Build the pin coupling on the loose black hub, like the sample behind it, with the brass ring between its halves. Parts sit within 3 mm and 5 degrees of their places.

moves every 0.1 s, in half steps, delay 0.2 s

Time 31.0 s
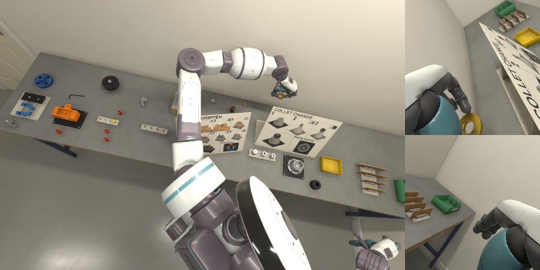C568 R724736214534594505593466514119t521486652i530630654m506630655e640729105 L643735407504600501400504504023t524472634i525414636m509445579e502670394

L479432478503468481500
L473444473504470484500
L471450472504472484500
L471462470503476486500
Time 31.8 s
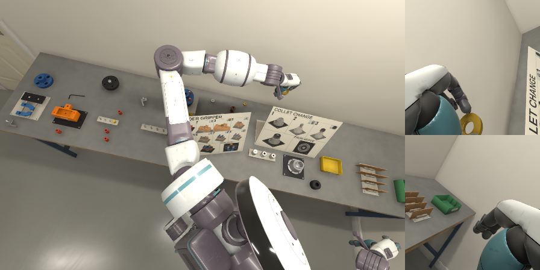C568 R724736214534594506593466514119t521486652i530630654m506630655e640729105 L635710398528595513412530462023t524472634i525414636m509445579e481666390

L499498497500498500500
hold
L500500500
hold
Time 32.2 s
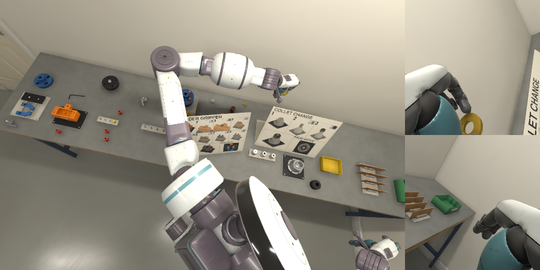C568 R724736214534594505593466514119t521486652i530630654m506630655e640729105 L633708397530594515415533458023t524472634i525414636m509445579e478667390

hold
B499501501
B498503503
B495506506
B492510509
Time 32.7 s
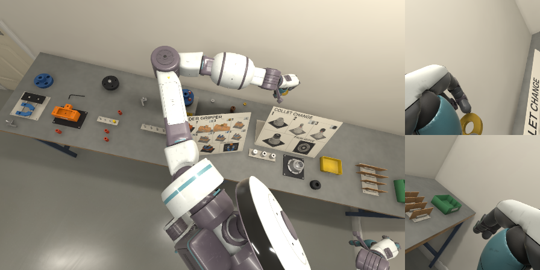C568 R724736215534594505593466514119t521486652i530630654m506630655e640729105 L632708397529594515415533458023t524472634i525414636m509445579e478667390

B490513513
B487516516
B485519519
B482522521
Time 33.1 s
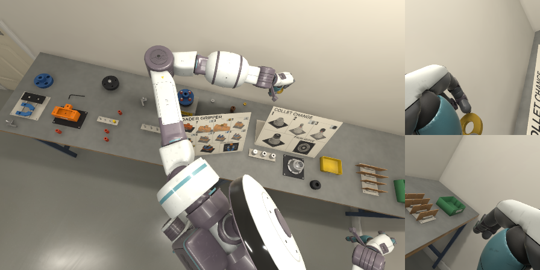C568 R720736220534594506593466516119t521486652i530630654m506630655e638729108 L624708400529595516416533456023t524472634i525414636m509445579e470667390

B480525524
B477528527
Lt499489496 B476530530
B474532532
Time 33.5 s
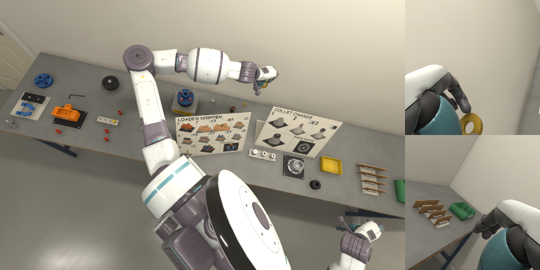C568 R709736234533594508591466522119t521486652i530630654m506630655e634728117 L602708408528595517419533451023t524472634i525414636m509445579e449667388

B472533533
B470535535
B469537536
B469538538
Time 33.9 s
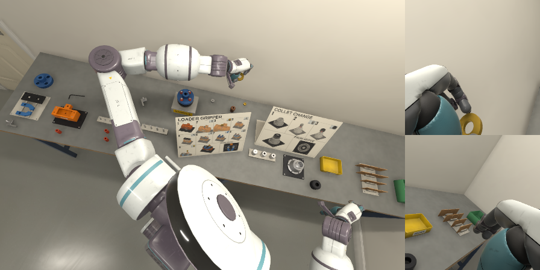C568 R691736253532594511589466530119t521486652i530630654m506630655e627728130 L569708417526595520424533444023t523472634i525414636m509445579e418667383

B468539539
B467539539
B466540539
B466540540
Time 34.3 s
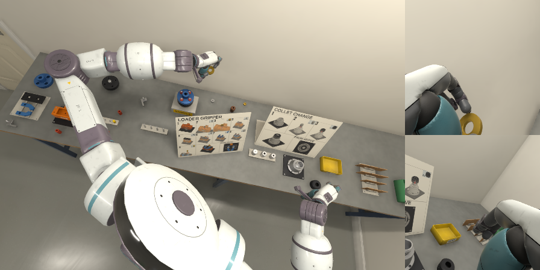C568 R667736274531594515585466539119t521486652i530630654m506630655e617728145 L527708423524594522431533436023t523472634i525414636m509445579e382667373

B467540540
B467539539
B468539538
B469538538
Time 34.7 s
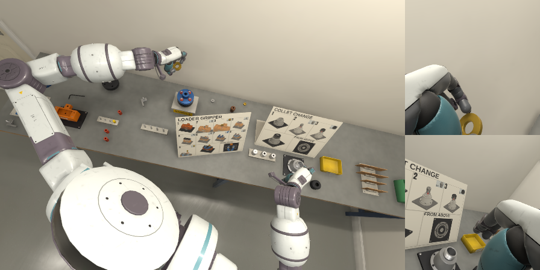C568 R639736293529594518580466549119t521486652i530630654m506630655e604728159 L483708425521594525438533428023t523472634i525414636m509445579e344667358

B470536536
B471534535
B472533533
B474532531
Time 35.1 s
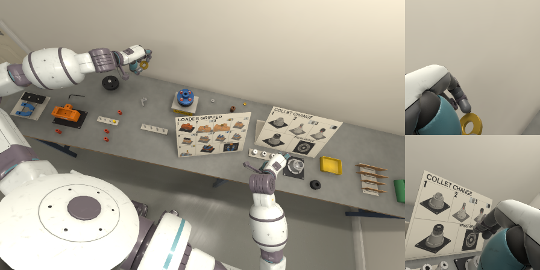C568 R614736306527594521575466556119t521486652i530630654m506630655e591728171 L447708423519594527446533423023t523472634i525414636m509445579e311667341

B476529528
B479526526
B481524524
B483522521
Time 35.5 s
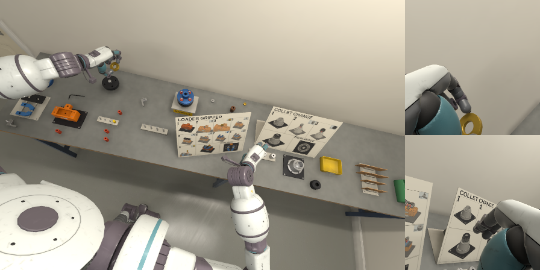C568 R586736317525594523569466564119t521486652i530630654m506630655e579728179 L408708416516594529454533418023t523472634i525414636m509445579e285667323

B485518518
B488515515
B491512512
B493509508
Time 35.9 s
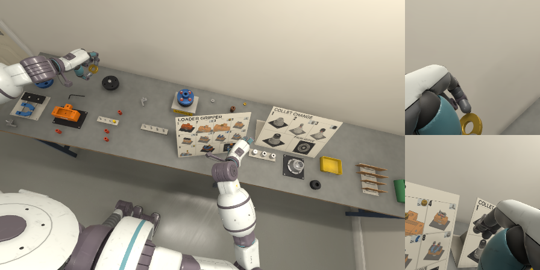C568 R569736323524594525565466568119t521486652i530630654m506630655e571728185 L385708410514594530459533415023t523472634i525414636m509445579e268667310

B496505505
hold
hold
hold
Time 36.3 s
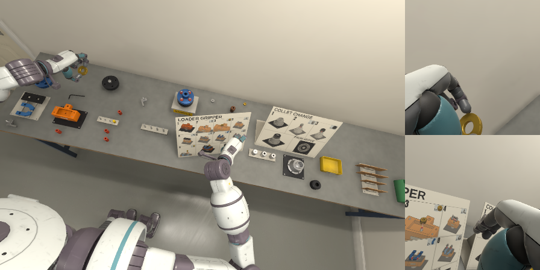C568 R561736325523594526563466570119t521486652i530630654m506630655e567728187 L375708407513594530461533414023t523472634i525414636m509445579e261667304

hold
hold
hold
Le497508499
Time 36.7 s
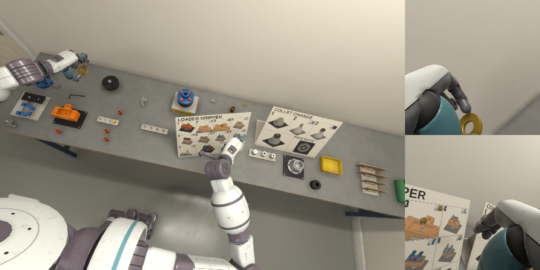C568 R562736325523594526563466570119t521486652i530630654m506630655e567729187 L375708407513595530461533414023t523472634i525414636m509445579e261667304

Le499524503
Le500534504
Le499532503
Le502532504
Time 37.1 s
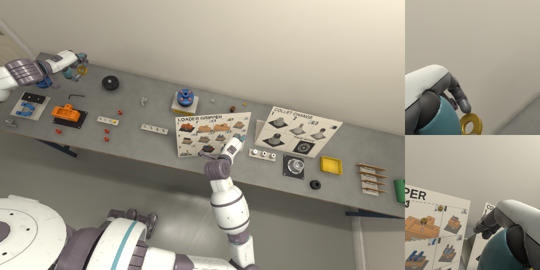C568 R562736325523594526563466570119t521486652i530630654m506630655e567729187 L375708407513594530462533414023t523472634i525414636m509445579e260669304

Le502534504
Le502536504
Le501534502
Le504536505
